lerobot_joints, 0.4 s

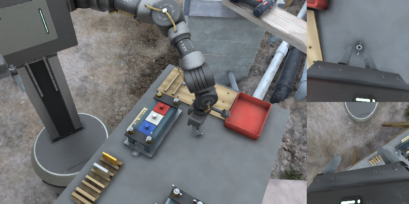R joints 142 20 -113 133 -53 33 -156, 362 -137 1137, 0 0 -100, 0 100 0, 110. L joints 94 31 -126 52 -63 23 -39, 643 430 875, 1 0 -100, 43 -90 0, 36. Torso joints 745. Base. Camera 1036 -24 1716, -54 35 -76, 53 85 1
{"right_j1.pos": 142.1, "right_j2.pos": 20.5, "right_j3.pos": -113.4, "right_j4.pos": 133.2, "right_j5.pos": -53.3, "right_j6.pos": 33.1, "right_j7.pos": -156.5, "right_grip.pos": 100, "left_j1.pos": 94.2, "left_j2.pos": 30.6, "left_j3.pos": -126.3, "left_j4.pos": 52.2, "left_j5.pos": -63.4, "left_j6.pos": 22.9, "left_j7.pos": -38.7, "left_grip.pos": 33, "t1.pos": 744.6, "forward.pos": 0.0, "left.pos": 0.0, "turn_left.pos": 0.0}

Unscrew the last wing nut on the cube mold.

{"right_j1.pos": 142.1, "right_j2.pos": 20.5, "right_j3.pos": -113.4, "right_j4.pos": 133.2, "right_j5.pos": -53.3, "right_j6.pos": 33.0, "right_j7.pos": -156.5, "right_grip.pos": 100, "left_j1.pos": 105.4, "left_j2.pos": 41.4, "left_j3.pos": -125.2, "left_j4.pos": 76.6, "left_j5.pos": -67.7, "left_j6.pos": 16.5, "left_j7.pos": -45.4, "left_grip.pos": 51, "t1.pos": 744.6, "forward.pos": 0.0, "left.pos": 0.1, "turn_left.pos": 0.0}
